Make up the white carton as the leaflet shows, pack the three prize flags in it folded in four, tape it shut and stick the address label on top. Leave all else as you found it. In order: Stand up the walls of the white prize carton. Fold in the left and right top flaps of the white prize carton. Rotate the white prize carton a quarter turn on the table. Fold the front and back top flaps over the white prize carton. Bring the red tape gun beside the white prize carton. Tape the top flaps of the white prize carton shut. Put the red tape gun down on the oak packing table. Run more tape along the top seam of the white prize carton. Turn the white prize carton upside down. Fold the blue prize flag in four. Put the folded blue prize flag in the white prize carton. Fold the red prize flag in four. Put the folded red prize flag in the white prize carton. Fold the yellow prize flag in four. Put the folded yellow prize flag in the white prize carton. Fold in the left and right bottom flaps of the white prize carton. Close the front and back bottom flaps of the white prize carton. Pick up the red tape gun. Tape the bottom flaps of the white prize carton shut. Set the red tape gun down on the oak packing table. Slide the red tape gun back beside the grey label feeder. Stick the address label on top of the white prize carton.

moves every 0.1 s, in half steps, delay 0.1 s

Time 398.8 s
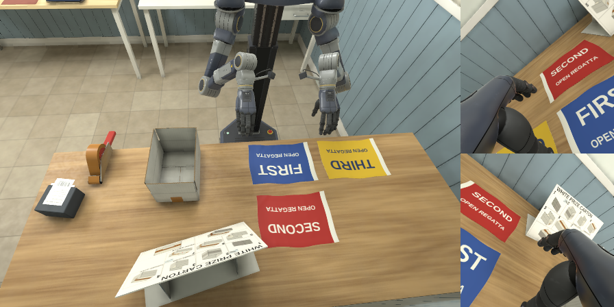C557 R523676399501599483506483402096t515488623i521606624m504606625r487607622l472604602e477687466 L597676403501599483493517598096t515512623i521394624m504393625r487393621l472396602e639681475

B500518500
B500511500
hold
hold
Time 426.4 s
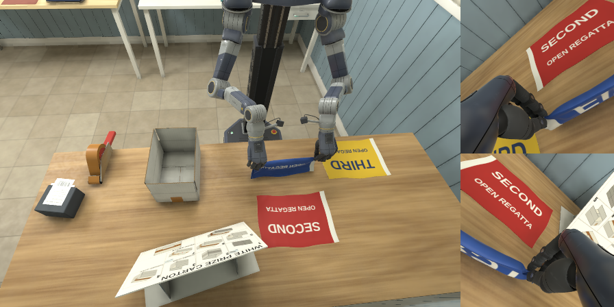C557 R535710371500600501515500401000t516540625i521553626m502548624r487547621l472549609e489683459 L603710382500600500485500599000t515460625i522448626m506451625r487453621l473451609e642681470

R499458506500510500500 L504460479498510501500
R501460504500508500500e497482480 L504462482500508500500
R501476504 L502476489
R500492503500502500500 L499492498500502500500
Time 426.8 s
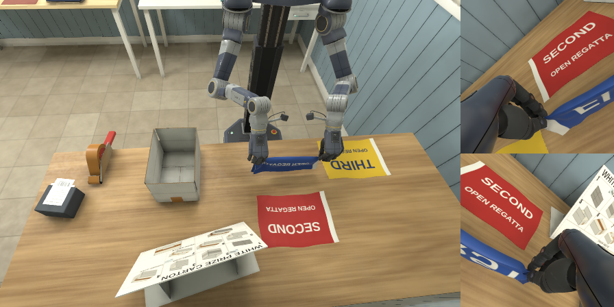C557 R536701372500600500508500400000t516540625i521553626m502548624r487547621l472549609e489681456 L604701377500600500492500600000t515460625i522448626m506451625r487453621l473451609e643676465

L500498503
hold
hold
hold
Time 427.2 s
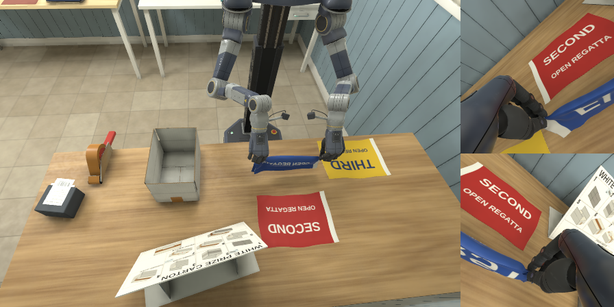C557 R536700372500600500507500400000t516540625i521553626m502548624r487547621l472549609e489680455 L604700376500600500493500600000t515460625i522448626m506451625r487453621l473451609e643676464

hold
hold
hold
R497522510 L500522510
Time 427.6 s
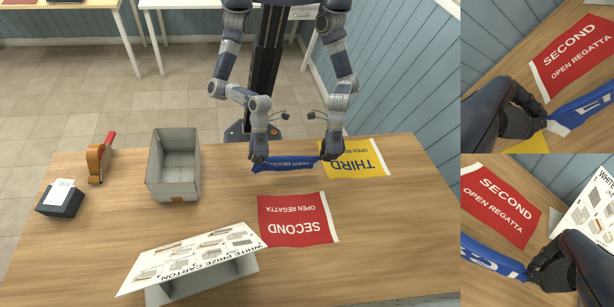C557 R536701372500600500507500400000t516540625i521553626m502548624r487547621l472549609e489680455 L604700376500600500493500600000t515460625i522448626m506451625r487453621l473451609e643676464

R496546518 L499546518
R496550528 L499552528
R495544534 L498546534
R498542540 L498540540e500526540
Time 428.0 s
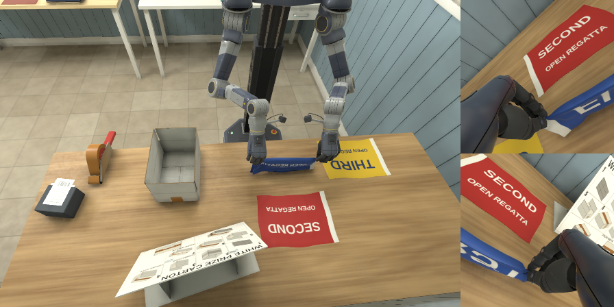C557 R535711377500600500507500400000t516540625i521553626m502548624r487547621l472549609e489686463 L604711381500600500493500600000t515460625i522448626m506451625r487453621l473451609e642682472

R496540544 L498538544
R497538545 L497538545
R497536545 L496538544
R496538544 L496538544
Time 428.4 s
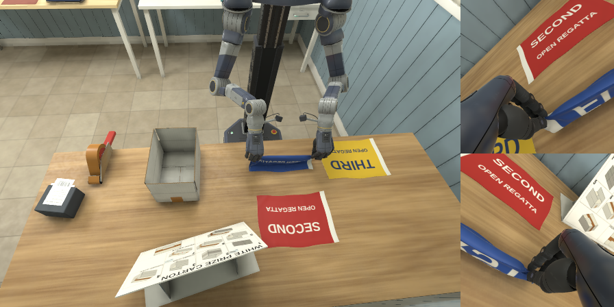C557 R534719385500600500507500400000t516540625i521553626m502548624r487547621l472549609e490691472 L603718390500600500493500600000t515460625i522448626m506451625r487453621l473451609e642687480

R497538542 L497538545
R497536545 L497536545
R495534546 L498534547e475522557
R496530551 L496528551e469522561
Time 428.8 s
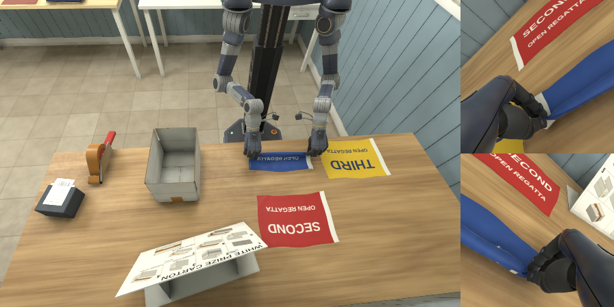C557 R534727395500600500507500400000t516540625i521553626m502548624r487547621l472549609e493696485 L602727399500600500493500600000t515460625i522448626m506451625r487453621l473451609e637693492

R498522550 L496522551t505460478m499511494
R499510531t503530485i498484492m502497497r500505501l499505500 L497512532t504471485i498515493m498505496r500495501l499496501
R498502511t500507495i500503499m502509500r500511501l499513501 Lt501494496i499499498m499492499r500489501l498488501
Rt500490499i502510499m501515501r499520502l501514500 Lt500511499i499491499m501485500r500484501l499482501
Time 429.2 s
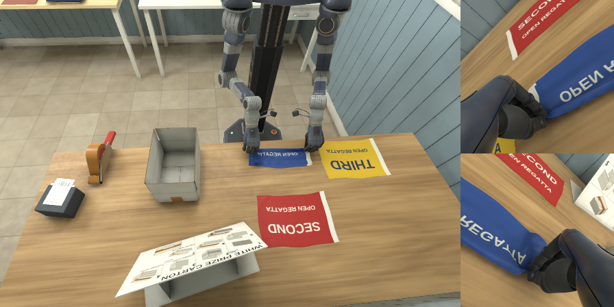C557 R533731403500600500507499400000t515541625i517555626m502550624r487550622l472551609e499699498 L602731408500600500493500600000t515459625i521447626m503450625r487450622l472448609e629698505

Rt500486500i503512500m501514501r500514500l501513500 Lt500514500i500486500m501486501r501490499
Rt499484501i502510499m501512501r501508499l501506499 Lt501516501i500487500m500489501r500492499l501493499
Rt500493501i501504500m501504501l500505500 Lt500507500i500494500m500496500r500495500l501498499
Rt500499500l500503500 Lt500501500m500499500r500496500
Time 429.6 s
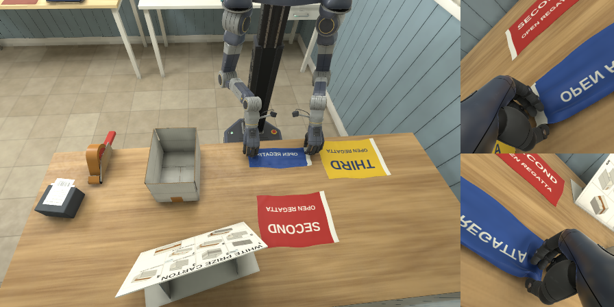C557 R533731403500600500507500400025t515528624i521567625m504567625r487566622l472566609e499699498 L602731407500600500493500600024t515473624i521433625m504434625r488436621l472433609e629698505

R498496501i500499500m500499500l500502500 L500496503i500501500
R498486501t500501500 L500484503
R500470500 L500468500
R500452497 L500452497
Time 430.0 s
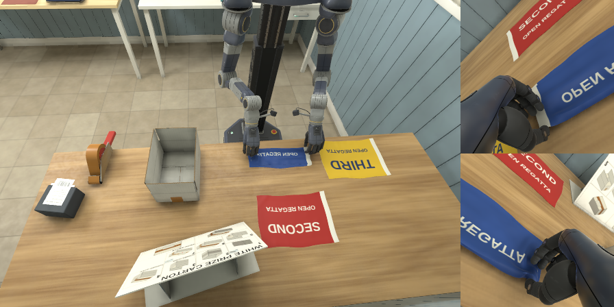C557 R533728403500600500507500400024t515528624i521566625m504566625r488566622l472568609e499699497 L602727407500600500493500600024t515473624i521434625m504434625r488434621l472432609e630697503

R501438492e470490450 L501438492
R503426480 L501428482
R501428474 L501428474
R502456483 L499454483
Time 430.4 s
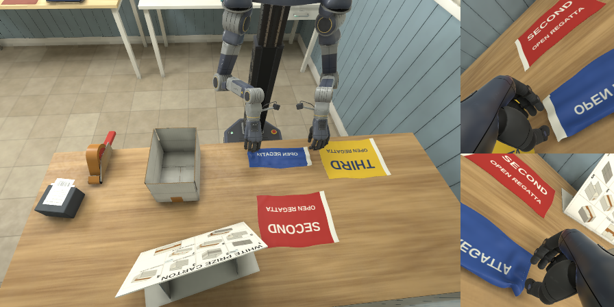C557 R533715399500600500507500400023t515528624i521566625m504566625r488566622l472568609e493697488 L602714404500600500493500600023t515473624i521434625m504434625r488433621l472432609e636694495

R502484496
L500498503
hold
R500500503500498500500t500495500i500504500m500504500r500505500l500505500 L501498502t500505500i500495500m500495500r500495500l500494500
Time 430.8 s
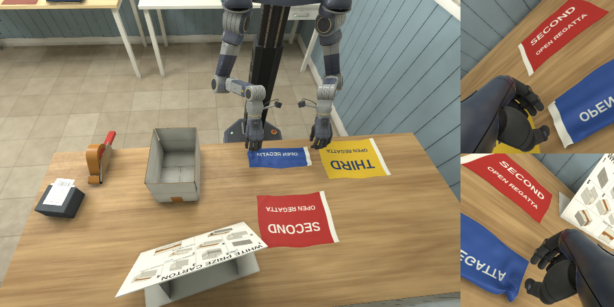C557 R534711398500600500507500400023t515528624i521566625m504566625r488566622l472568609e491695482 L602711403500600500493500600023t515473624i521434625m504434625r488433621l472432609e639692489

R508506501500486500500t500493500i500507500m500507500r500507500l500507500 L510492503497500500500t500507500i500493500m500493500r500493500l500492500e508496504
R520510500500472500500 L519486505
R526512501500466500500r500503500 L523484507497500500500
R526512501500466500500 L522484509496500501500
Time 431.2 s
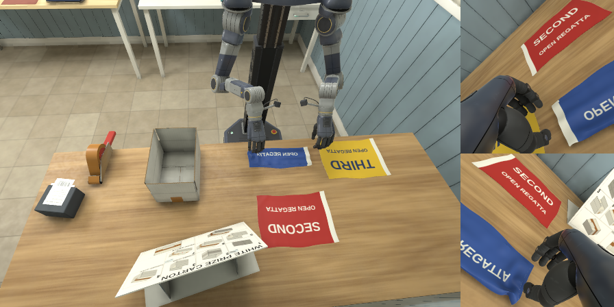C557 R537713398500600500521500402036t515522624i521572625m504573625r488573622l472575609e491695482 L605709403500600499493501600036t515479624i521427625m504428625r488427621l472425609e640691490

R524510502500468500500t500499500 L520482507496500501500
R523510500499468498500 L520482507496500498500
R524512499499466498500 L520482507496500498500
R524512502500466500500 L520484507497500500500
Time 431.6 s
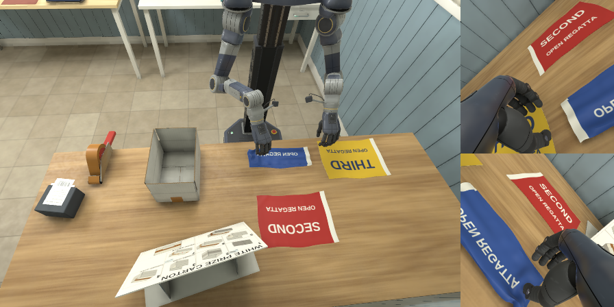C557 R542716398500600500545500411038t515521624i521573625m504573625r488573622l472575609e489694480 L610705404501600495493505600037t515479624i521427625m504427625r488427621l472424609e641692493

R524512502500466500500 L522484506497500500500
R526510501499466498500e485488477 L520482507496500501500
R526510501500468500500 L520482507496500501500
R523510500500468500500 L520482507497500500500
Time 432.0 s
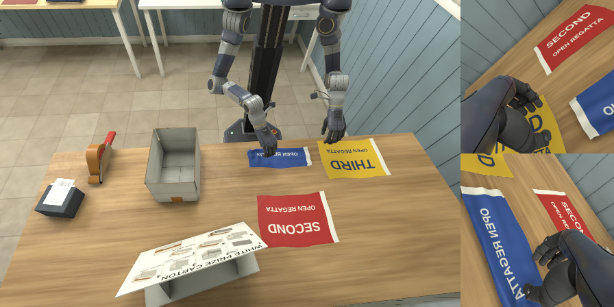C557 R548718397500600500567500426038t515521624i521573625m504573625r488573622l472575609e487692476 L614701405500600492493508599037t515479624i521427625m504427625r488427621l472424609e641692496

R524512502499466498500 L520484507496500498500
R524512502499466498500 L520484507
R524510502500468500500 L520482507497500500500
R526510501500468500500 L522482506496500501500
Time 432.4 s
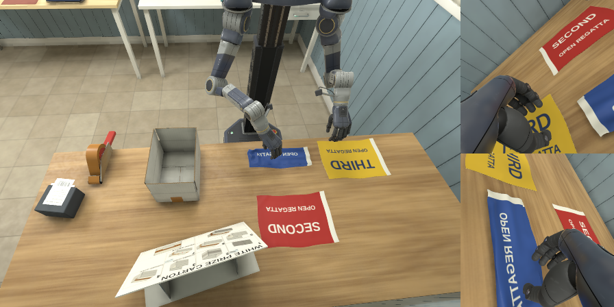C557 R554721397500600500584500446038t515521624i521573625m504573625r488573622l472575609e486689470 L619698406501600490494510599037t515479624i521427625m504427625r488427621l472424609e642693498

R524510499500466500500 L520482507496500501500
R524510502500466500500 L519482508496500498500e512496506
R524512502500466500500 L522484506496500498500
R524512502502468499500 L520484507496500501500
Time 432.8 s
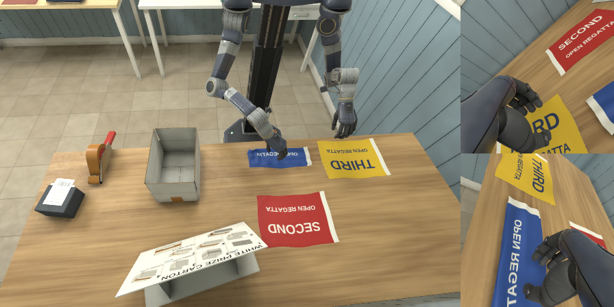C557 R559724397499600500595501470038t515521624i521573625m504573625r488573622l472575609e487685463 L624694407502599487494513599037t515479624i521427625m504427625r488427621l472424609e643692499

R526510501500468497500 L520482507
R524512502499466498500 L520482507497500500500
R523512500500466500500 L520482507496500498500
R523510500500470500500 L518484507496500498500
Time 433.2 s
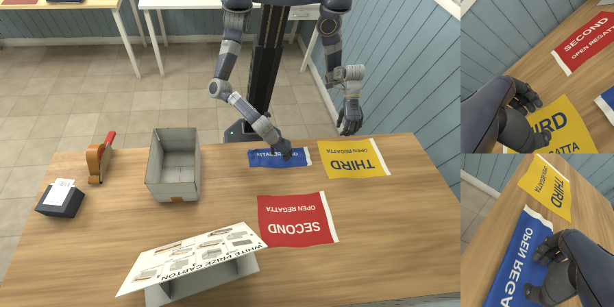C557 R565727397500600500600500495038t515521624i521573625m504573625r488573622l472575609e490681455 L629690408501599484494516599037t515479624i521427625m504427625r488427621l472424609e644692501

R513504500500482500500 L511490504
L504496502498500501500
hold
hold
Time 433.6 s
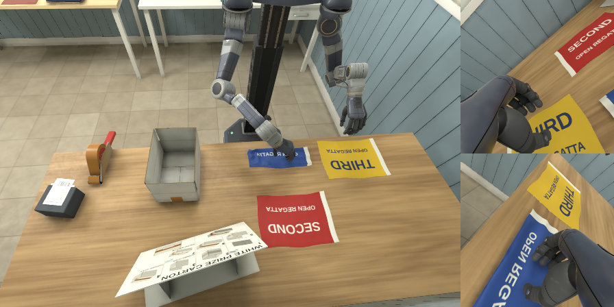C557 R568728396500600500600500507038t515521624i521573625m504573625r488573622l472575609e494678451 L631689408501598483494518598037t515479624i521427625m504427625r488427621l472424609e645692502

hold
R500500503
R500506503
R500514503
R500520503
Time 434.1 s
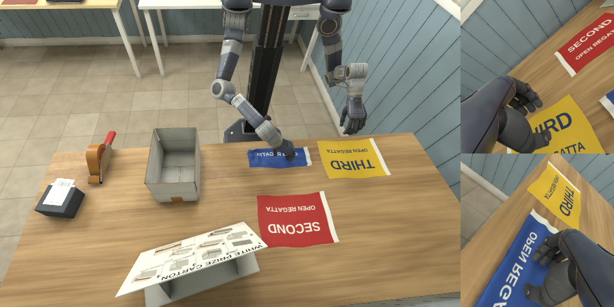C557 R568729397500600500600500507038t515521624i521573625m504573625r488573622l472575609e494678451 L631689408501598483494518598037t515479624i521427625m504427625r488427621l472424609e645692502

R498524501
R498518501
hold
hold
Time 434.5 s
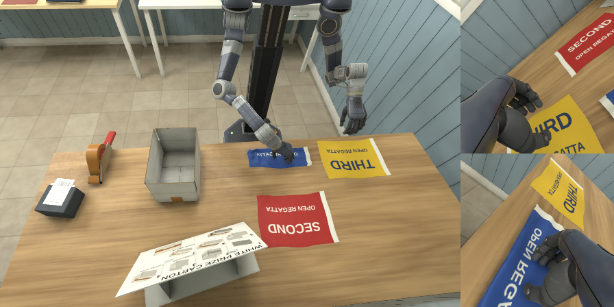C557 R568733396500600501600500507038t515520624i521573625m504573625r488573622l472575609e495679452 L631689408501598483494518598037t515479624i521427625m504427625r488427621l472424609e645692502

hold
Ri499500500
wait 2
Rt500504500i500497500m500496500r500496500l500496500
Rt500505500i500496500m500495500r500495500l500495500
Ri500496500m500495500r500495500l500495500
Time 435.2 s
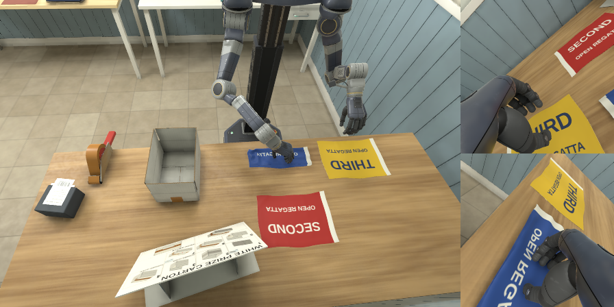C557 R568733397500600500600500507037t515521624i521572625m504572625r488572622l472574609e495679452 L631689408501598482494518598037t515479624i521427625m504427625r488427621l472424609e645692502

Rt500505500i500496500m500495500r500495500l500495500
Ri500496500m500495500r500495500l500495500
Rt500505500i500496500m500495500r500495500l500494500
Rt500505500i500496500m500495500r500495500l500494500
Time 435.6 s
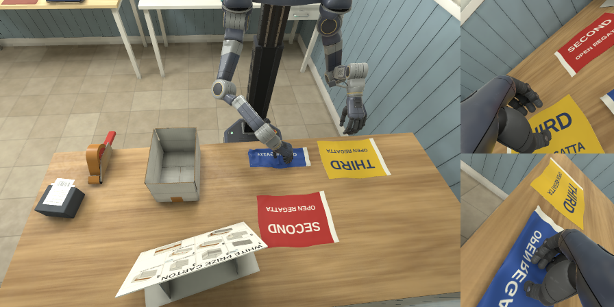C557 R568733396500600500600500507027t515525624i521567625m504566625r488565622l472567609e495679452 L631689408501598482494518598037t515479624i521427625m504427625r488427621l472424609e645692502

Rt500506500i500496500m500495500r500495500l501494500
Rt500506500i500495500m500495500r500495500l501494500
R500500503t500507500i500495500m500495500r500495500l500494500
Rt500508499i500494500m500495500r500495500l500494500
